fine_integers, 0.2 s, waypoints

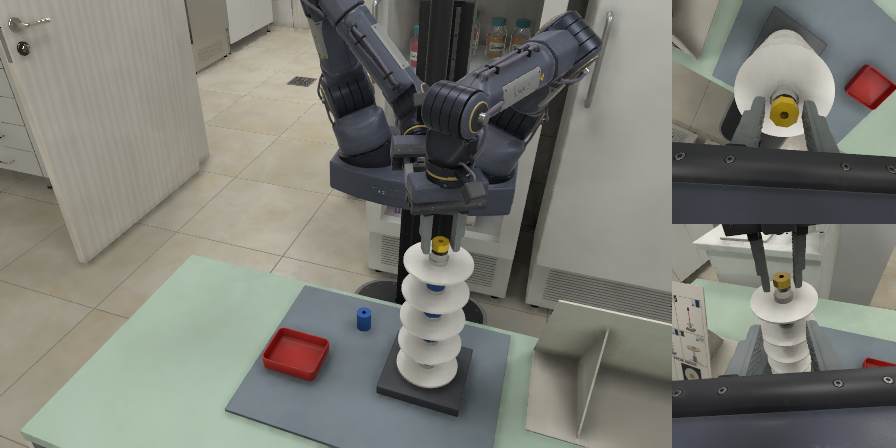R 483 79 333, 87 31 -37, 34 -94 0, 43. L 597 121 316, 0 1 -100, 42 -91 -1, 37. Base. Camera 1296 189 824, -78 -27 -56, -32 95 -2
48262,7850,33292,-24185,-4193,-16332,4305,59710,12053,31578,-30611,-6732,18,3686,0,0,0

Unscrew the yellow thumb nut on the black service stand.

48284,7834,33285,-24188,-4192,-16332,4305,59706,11984,31597,-30872,-5457,8,0,1,3,3
